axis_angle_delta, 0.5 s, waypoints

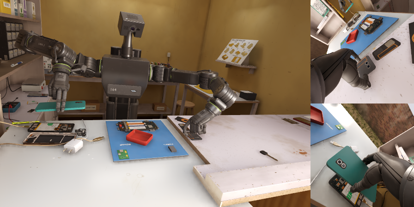R 518 -238 103, 2 -8 -100, 99 15 1, 72, tips 13 -3 105, 19 82 105, 5 82 106, -9 36 47, -19 35 43. L 573 281 21, 0 2 -100, -15 99 2, 29, tips 14 -15 91, 13 -76 95, 5 -37 53, -9 -36 47, -18 -35 43. Base. Camera 1260 -37 375, -93 19 -31, 16 98 12

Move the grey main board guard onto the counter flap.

right position: 0.0 0.1 0.0; rotation: -0.39 -0.53 -0.75 0.7; gripper: 5.7; thumb: 0.2 3.3 -0.1; index: -0.1 -1.8 0.1; middle: 0.0 -1.7 -0.1; ring: 0.0 0.0 0.0; little: 0.1 -0.1 0.0
left position: 0.0 0.0 0.0; rotation: 0.34 0.94 0.00 0.1; gripper: 3.7; thumb: -0.1 0.8 0.1; index: 0.0 0.0 0.4; middle: 0.0 0.1 0.9; ring: 0.0 0.2 0.6; little: 0.0 0.2 0.5
base: 0.0 0.0 0.0
